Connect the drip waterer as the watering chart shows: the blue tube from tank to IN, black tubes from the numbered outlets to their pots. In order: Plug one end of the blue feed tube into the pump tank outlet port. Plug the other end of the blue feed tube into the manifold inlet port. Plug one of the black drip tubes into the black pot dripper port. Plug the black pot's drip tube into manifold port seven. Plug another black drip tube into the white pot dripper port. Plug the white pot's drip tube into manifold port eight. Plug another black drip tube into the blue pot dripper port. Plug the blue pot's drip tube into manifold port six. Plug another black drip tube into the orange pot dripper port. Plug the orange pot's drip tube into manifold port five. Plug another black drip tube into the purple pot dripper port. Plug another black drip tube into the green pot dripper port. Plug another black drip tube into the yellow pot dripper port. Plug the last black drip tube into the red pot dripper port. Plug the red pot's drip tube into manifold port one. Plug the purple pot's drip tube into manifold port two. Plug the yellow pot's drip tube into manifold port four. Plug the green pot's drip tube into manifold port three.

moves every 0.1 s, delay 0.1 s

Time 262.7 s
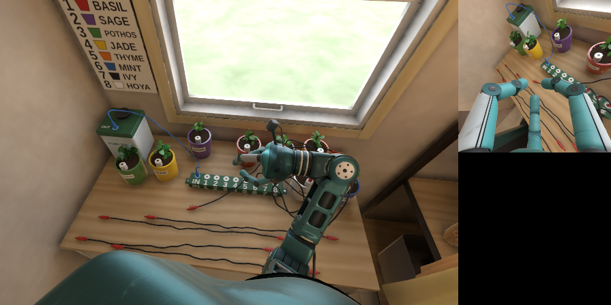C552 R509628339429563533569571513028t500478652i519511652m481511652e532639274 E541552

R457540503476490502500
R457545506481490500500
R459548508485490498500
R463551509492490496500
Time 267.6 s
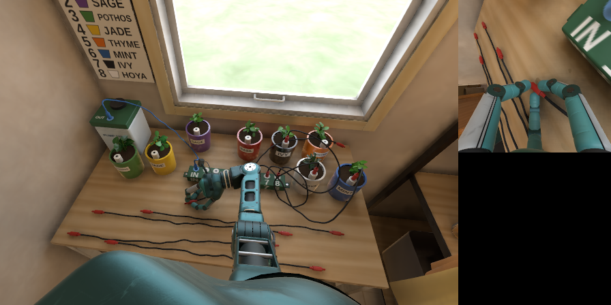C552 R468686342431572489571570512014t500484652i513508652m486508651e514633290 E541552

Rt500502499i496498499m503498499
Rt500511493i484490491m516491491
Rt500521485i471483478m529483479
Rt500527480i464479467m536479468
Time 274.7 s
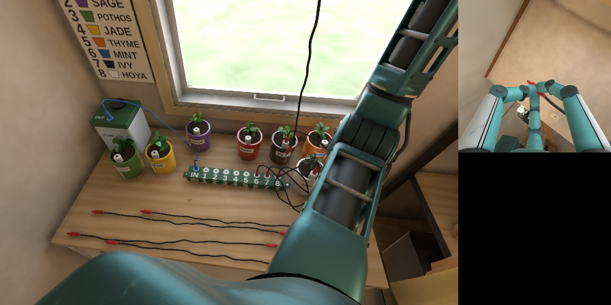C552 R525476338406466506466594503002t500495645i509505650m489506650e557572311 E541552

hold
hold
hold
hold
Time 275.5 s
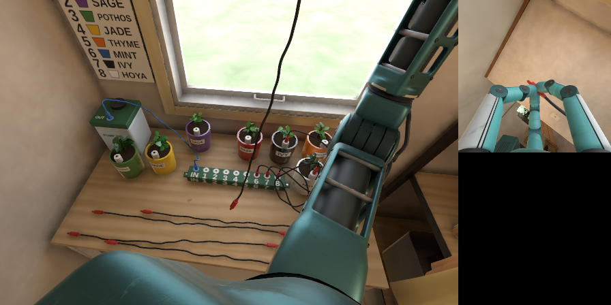C552 R525476338406466506466594503002t500495645i509505650m489506650e557572311 E541552

hold
hold
hold
hold
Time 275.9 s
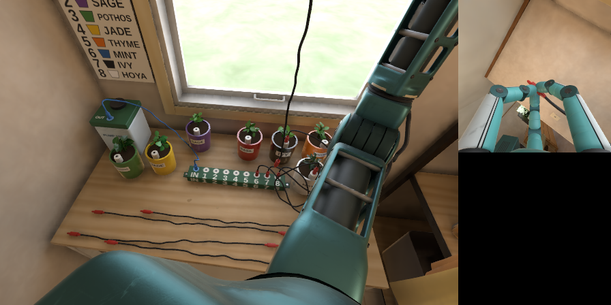C552 R525476338406466506466594503002t500495645i509505650m489506650e557572311 E541552

hold
hold
hold
hold
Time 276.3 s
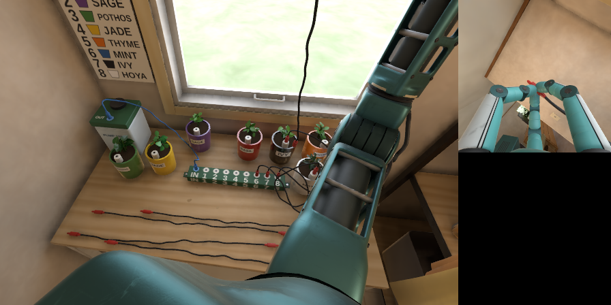C552 R525476338406466506466594503002t500495645i509505650m489506650e557572311 E541552

hold
hold
hold
hold
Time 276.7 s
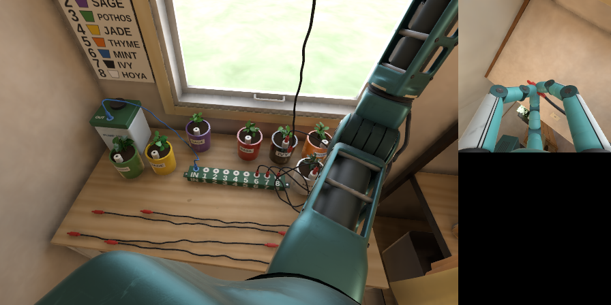C552 R525476338406466506466594503002t500495645i509505650m489506650e557571311 E541552

hold
hold
hold
hold
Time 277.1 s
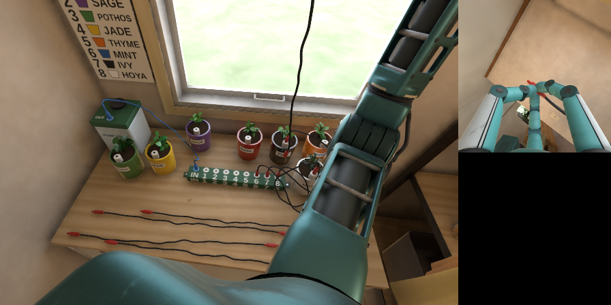C552 R525476338406466506466594503002t500495645i509505650m489506650e557572311 E541552

hold
hold
hold
hold
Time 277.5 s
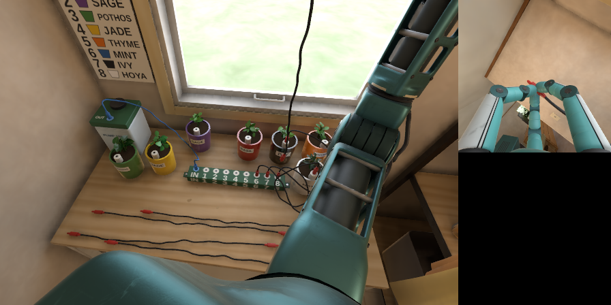C552 R525476338406466506466594503002t500495645i509505650m489506650e557572311 E541552

hold
hold
hold
hold
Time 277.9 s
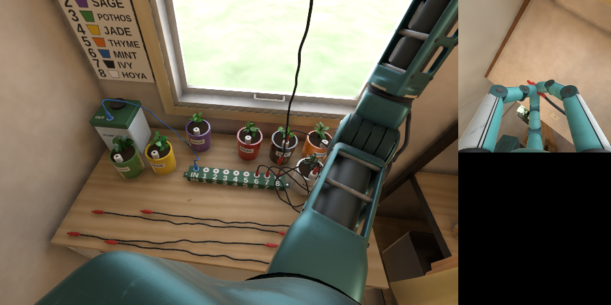C552 R525476338406466506466594503002t500495645i509505650m489506650e557572311 E541552

hold
hold
hold
hold
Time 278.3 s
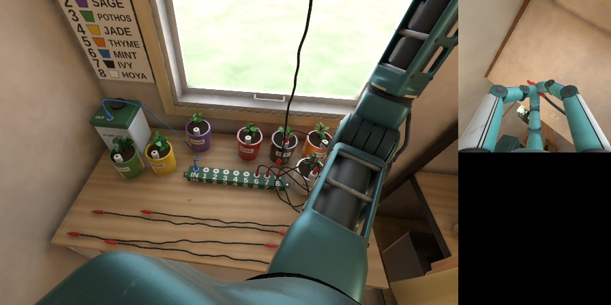C552 R525476338406466506466594503002t500495645i509505650m489506650e557572311 E541552

hold
hold
hold
hold
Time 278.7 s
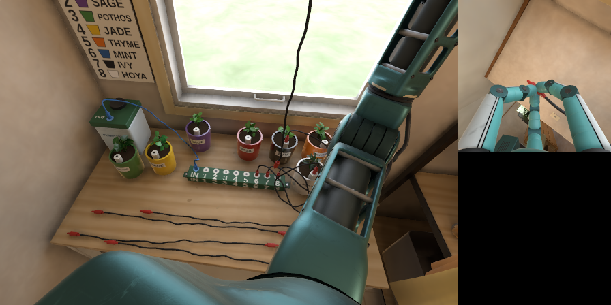C552 R525476338406466506466594503002t500495645i509505650m489506650e557572311 E541552

hold
hold
hold
hold
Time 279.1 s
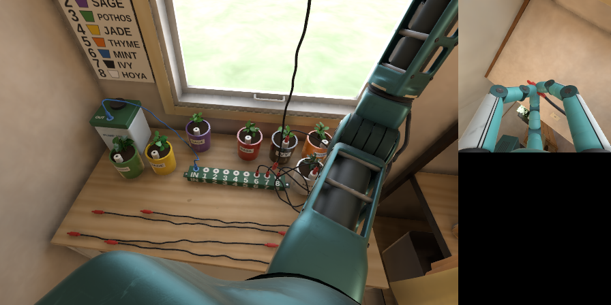C552 R525476338406466506466594503002t500495645i509505650m489506650e557572311 E541552

hold
hold
hold
hold
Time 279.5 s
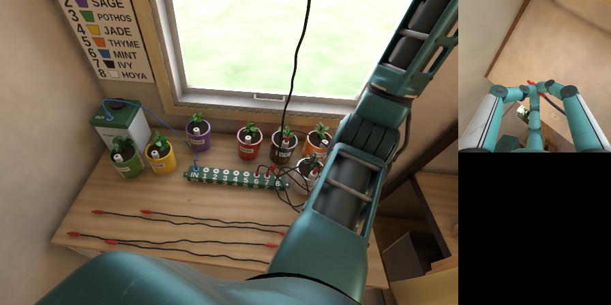C552 R525476338406466506466594503002t500495645i509505650m489506650e557572311 E541552

hold
hold
hold
hold
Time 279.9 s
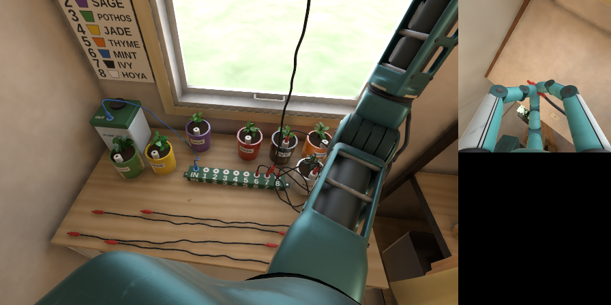C552 R525476338406466506466594503002t500495645i509505650m489506650e557572311 E541552

hold
hold
hold
hold
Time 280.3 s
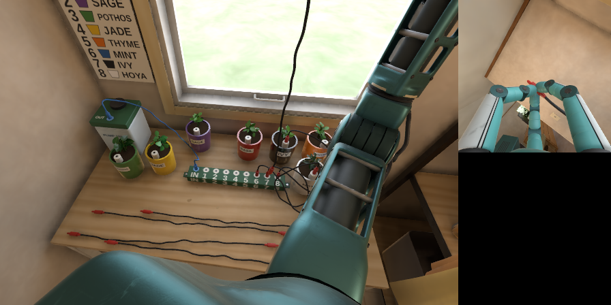C552 R525476338406466506466594503002t500495645i509505650m489506650e557572311 E541552

hold
hold
hold
hold
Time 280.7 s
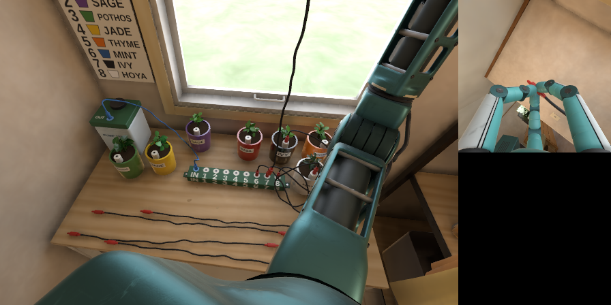C552 R525476338406466506466594503002t500495645i509505650m489506650e557572311 E541552

hold
hold
hold
hold
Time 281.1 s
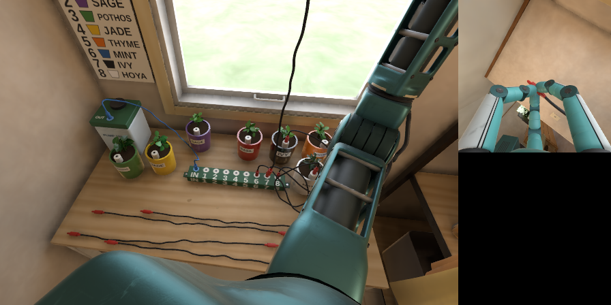C552 R525476338406466506466594503002t500495645i509505650m489506650e557572311 E541552

hold
hold
hold
hold
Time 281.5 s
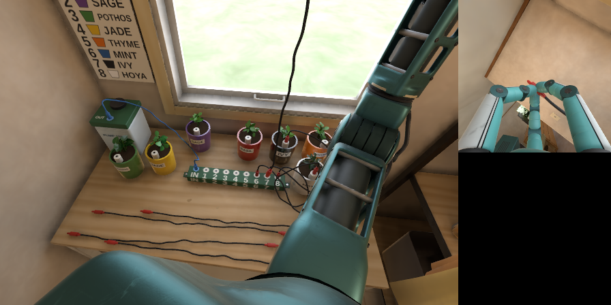C552 R525476338406466506466594503002t500495645i509505650m489506650e557572311 E541552

hold
hold
hold
hold
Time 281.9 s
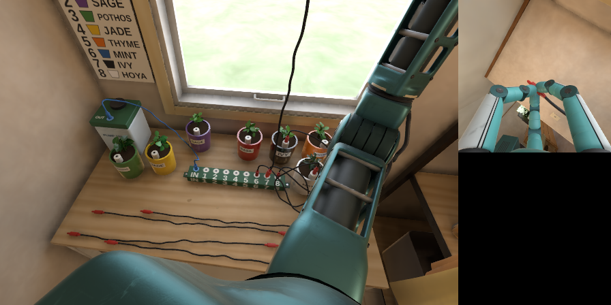C552 R525476338406466506466594503002t500495645i509505650m489506650e557572311 E541552

hold
hold
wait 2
R500507496
R501515493499500498500
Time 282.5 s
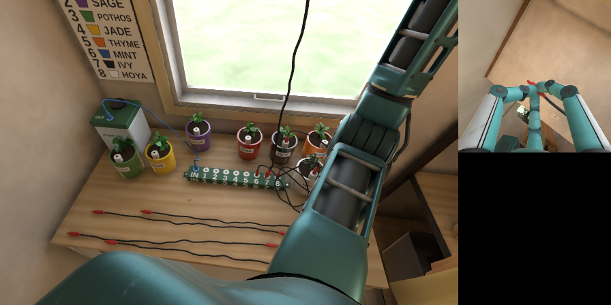C552 R525476338406466506466594503002t500495645i509505650m489506650e557572311 E541552

R503525489499500496500
R504533486500500495500
R504543485500500494500
R504550486500500493500
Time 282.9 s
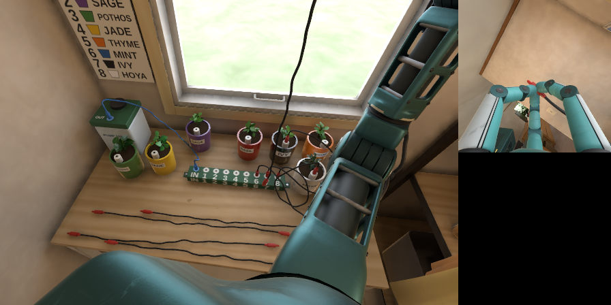C552 R526488333404471507471596502002t500495645i509505650m489506650e559580308 E541552

R503555489499500492500
R501556494499500492500
R496555499499500491500
R489554501500501489500
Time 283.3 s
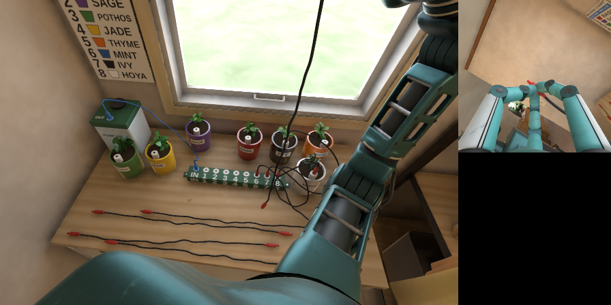C552 R527511330402482508482598501002t500495645i509505650m489506650e560595302 E541552

R478550503499501488500
R469545503499501488500
R461539503499502488500
R456534503499502488500
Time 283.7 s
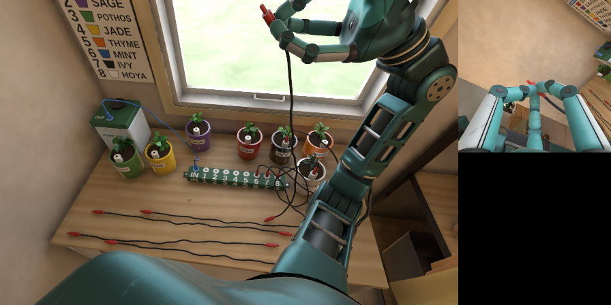C552 R517532331401498510498600500002t500495645i509505650m489506650e555607299 E541552

R454532503499502488500
R454531502499502489500
R454532502499502490500
R455533503498501491500
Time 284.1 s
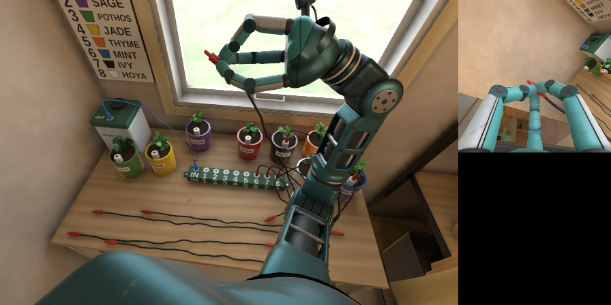C552 R497546332402514513514599499002t500495645i509505650m489506650e544615300 E541552

R456535503498501491500
R457536503499501492500
R458538503499502492500
R458538503499502492500
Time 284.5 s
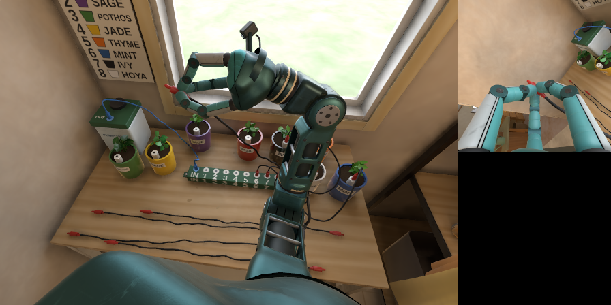C552 R479562333404526514526597496002t500495645i509505650m489506650e531622299 E541552

R459538503499502492500
R459539503499501493500
R460539502499501493500
R460539502499502493500
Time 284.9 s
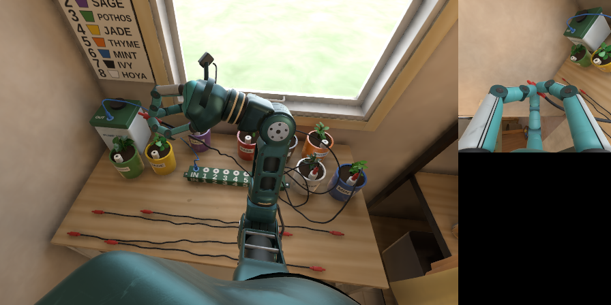C552 R461578335408536515536593494002t500495645i509505650m489506650e518630293 E541552

R460539502499503493500
R461540502499502493500
R461540502499502493500
R461540503498503493500
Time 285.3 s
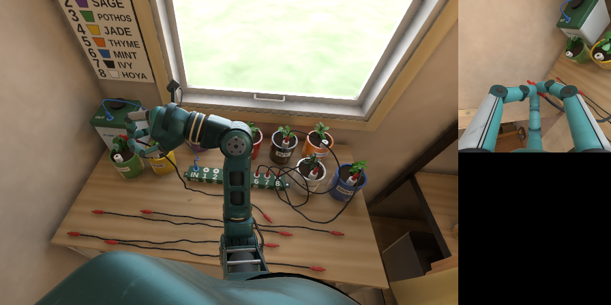C552 R445595336413546517545589491002t500495645i510505650m489506650e507637285 E541552

R461541503498503493500
R462541502499503494500
R462541502499503494500
R462541502498504494500
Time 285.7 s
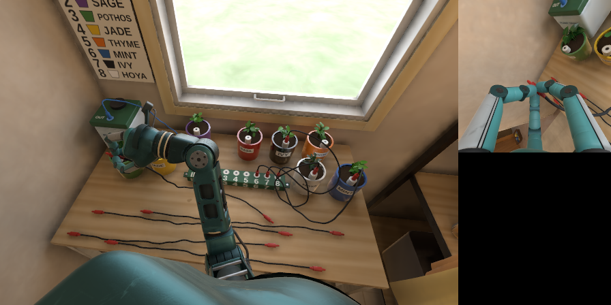C552 R428613337418554520553584488002t500495645i510505650m489506650e500640277 E541552

R462542502498504494500
R462542503499504494500
R463542503499504494500
R465543503498504494500
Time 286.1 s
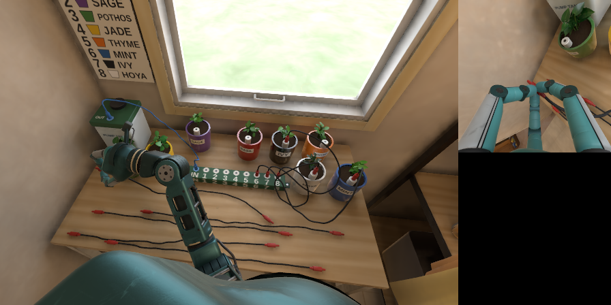C552 R412631338425562522560578483002t500495645i510505650m489506650e494642272 E541552

R466544504498503495500
R468545505498503496500
R470545505499503496500
R472545505499503496500
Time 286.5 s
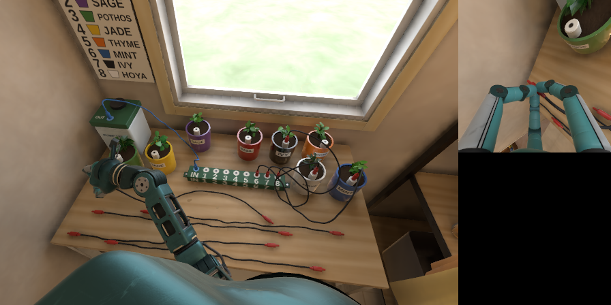C552 R399650339431568523565573478002t500495645i510505650m489506650e488641270 E541552

R475544506499503497500
R478543506499503498500
R482538506
R486532506
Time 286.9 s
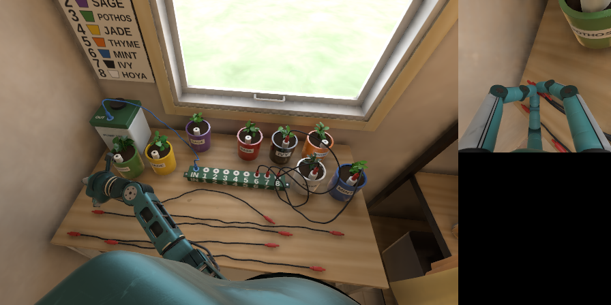C552 R388669341435572525567570475002t500495645i510505650m489506650e482638272 E541552

R488526505500501500500
R490523504
R493519503
R494516502500500500500
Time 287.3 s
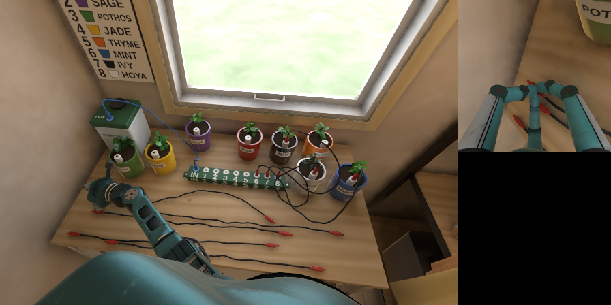C552 R383680343435572525567569474002t500495645i510505650m489506650e477634277 E541552

R495513502
R496510502
R498507501
R499504501
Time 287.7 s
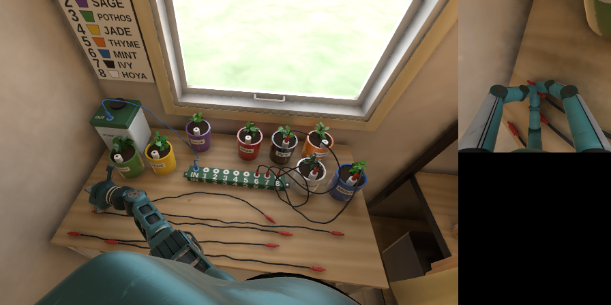C552 R382685344435572525567570474002t500495645i510505650m489506650e472629280 E541552

hold
hold
R500500500
hold
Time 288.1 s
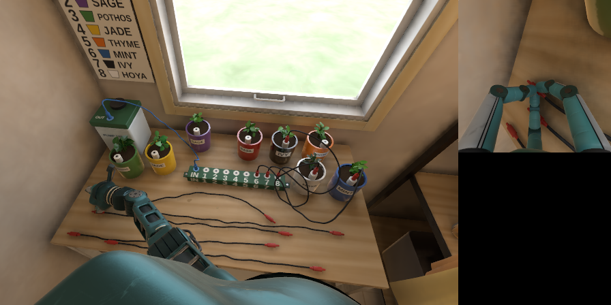C552 R381686344435572525567570474002t500495645i510505650m489506650e471628281 E541552

hold
Ri473484478m527484479
Ri490494494m510494494
Rt500499500i501500500m499500500
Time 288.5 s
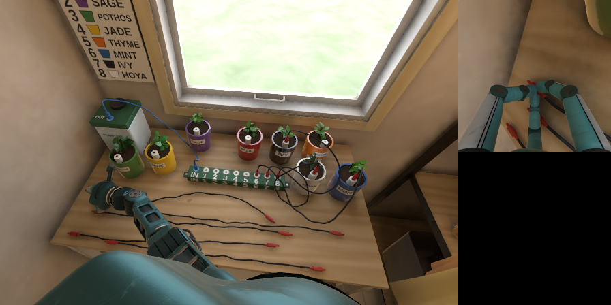C552 R381686344435572525567570474002t500495645i510506650m489506650e471628282 E541552

Rt500498500
Ri501501500m499501500
Rt500497500i501501499m499501499
Ri502501499m498501499
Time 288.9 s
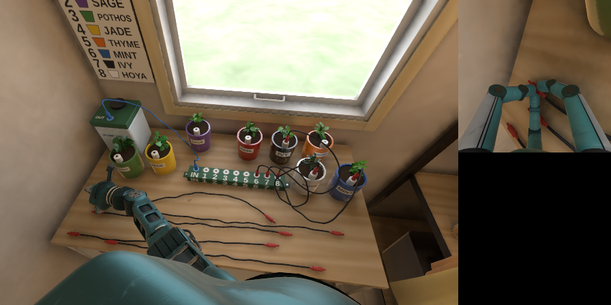C552 R381686344435572525567570474007t500493645i512507651m487508651e471628282 E541552

hold
Ri502501500m498501500
R500499500m498501501
R500498500
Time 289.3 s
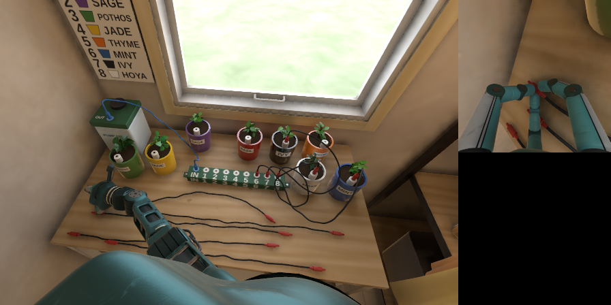C552 R381686344435572525567569474011t500492645i514508650m486508650e471628282 E541552

R500496500i499500500m498501501
R500493500t500497502i502501501
R499489500t500492505i503502501m498501501
R500486500t500490506i504502502m497502502
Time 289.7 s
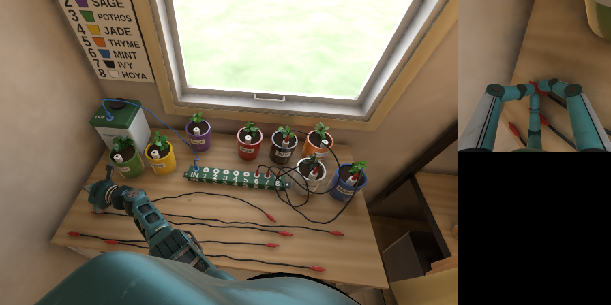C552 R381684344435572525567569474014t500490646i515509650m484509651e472629281 E541552

R500480500501500500500t500491505i503502502
R501474500504500499500t500494503
R504469499509499498500i502501500
R507465499514498496500t500498501
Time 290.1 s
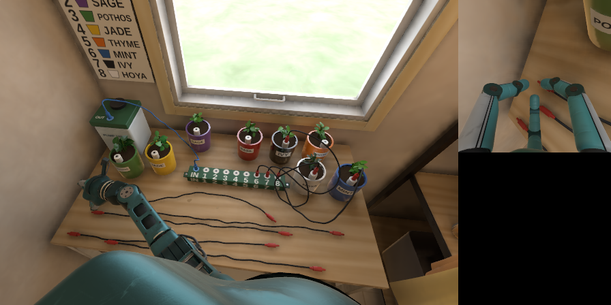C552 R382675344436572528568570477025t500480652i518511652m482511652e475632278 E541552

R511464498519498493500
R514465499522498491500t500499500
R518470499525499489500m499501500
R520474499527499486500
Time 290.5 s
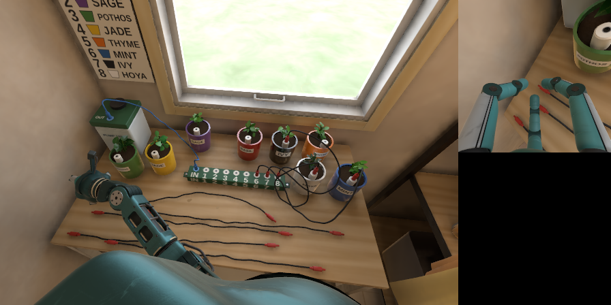C552 R387660344442568546576566499027t500478652i519511652m482511652e479637271 E541552

R522479498527498483500
R523482499527498482500
R524485498527499481500
R524487498526499479500
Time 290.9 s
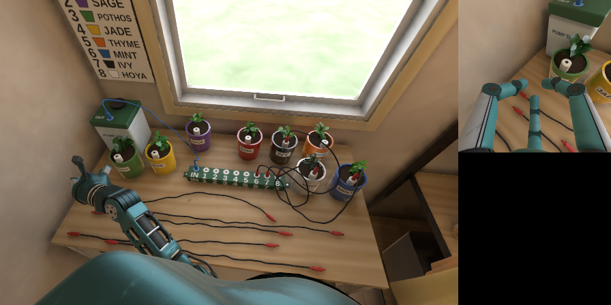C552 R397651344456557570588541522028t500478652i519511652m481511652e484641265 E541552

R525489498525499478500
R525490498524498478500
R525492497523498477500
R525493497522499475500
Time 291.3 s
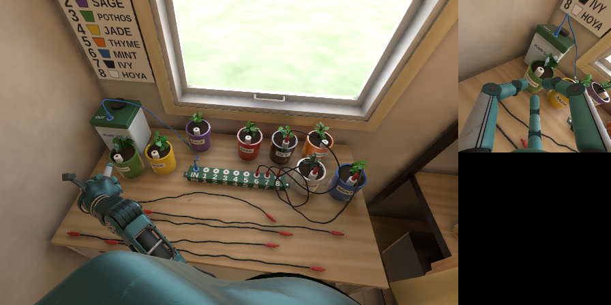C552 R407646343469540587595502533028t500478652i519511652m481511652e488644259 E541552

R526494497521499474500
R526493497520499474500
R525494497519498474500
R525495497518498473500
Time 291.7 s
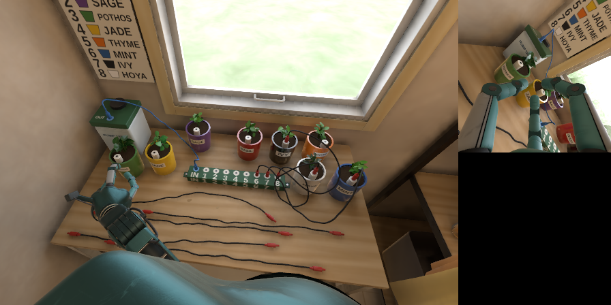C552 R418643342479521595586458528028t500478652i519511652m481511652e493646254 E541552

R525496497517499472500
R525496497516499471500
R525497496515499471500
R525497496514499471500
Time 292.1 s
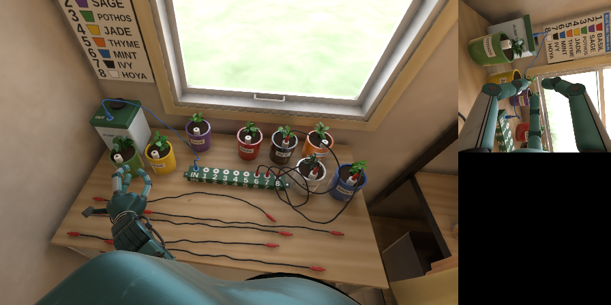C552 R429640341481505598560421515028t500478652i519511652m481511652e498648250 E541552

R525498496513499470500
R526498497512499469500
R526498497510500469500
R526498496509500469500
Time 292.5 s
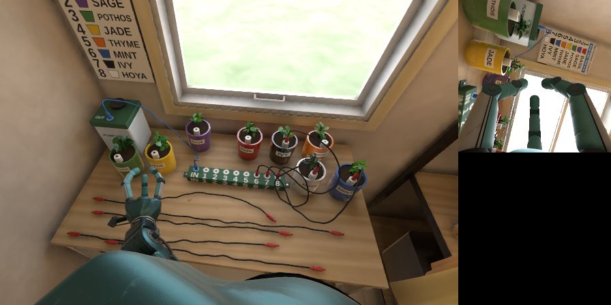C552 R440639340479495598519402500028t500478652i519511652m481511652e503649246 E541552

R525499496508500469500
R526500496507500468500
R526500496505501468500
R527501496504501468500
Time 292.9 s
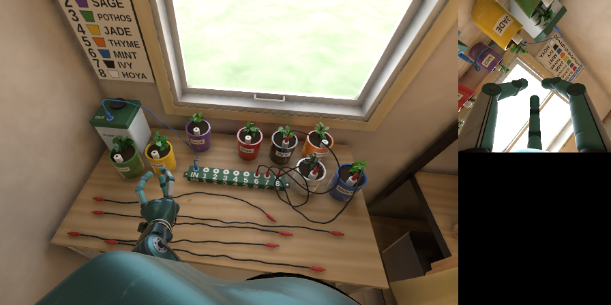C552 R451639338476495597474404489028t500478652i519511652m481511652e508649242 E541552

R527501496503501468500
R527502495501501468500
R527502495499502468500
R528503495498502468500
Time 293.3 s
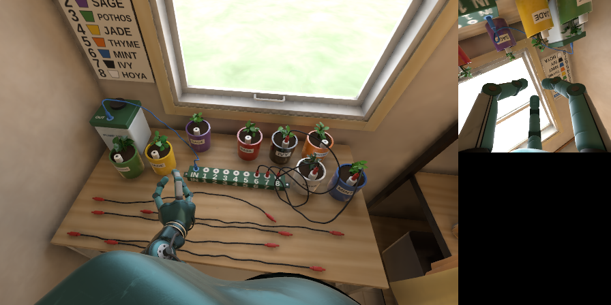C552 R462640336476504597433427487028t500478652i519511652m481511652e511649239 E541552

R528504495497502468500
R529504494495503469500
R529505493493504469500
R529505493491504470500
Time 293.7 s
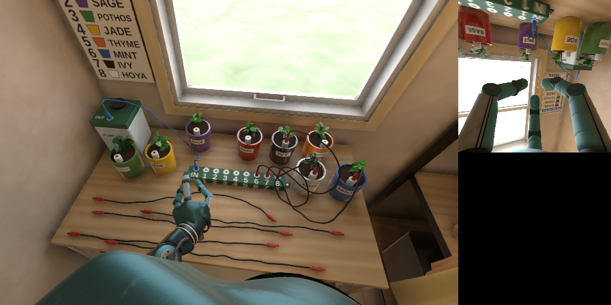C552 R475642333484520597407464492028t500478652i519511652m481511652e514649237 E541552

R529506493490504471500
R530506492489504471500
R531507491487505472500
R531507490485506473500
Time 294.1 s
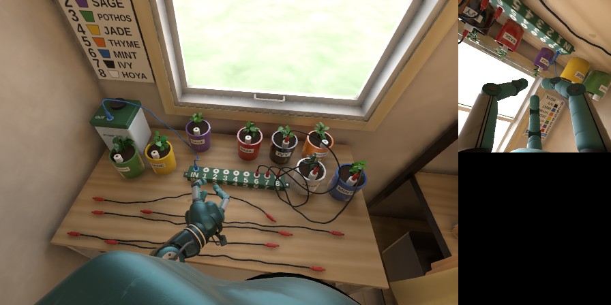C552 R488645330502537593400505500028t500478652i519511652m481511652e515649236 E541552

R530507489483507474500
R530508488482508475500
R531508488481508477500
R531509487480509478500
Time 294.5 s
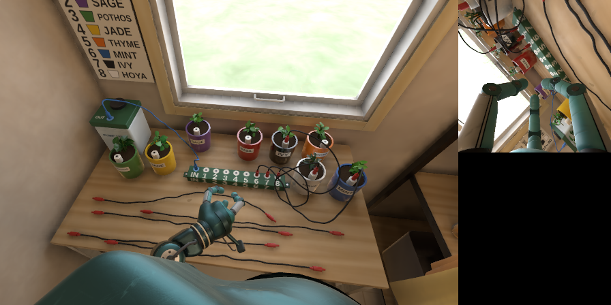C552 R501648325528554580409542503028t500478652i519511652m481511652e514649237 E541552

R531510486478510479500
R531511486477511481500
R531513486476513483500
R529514487477514485500
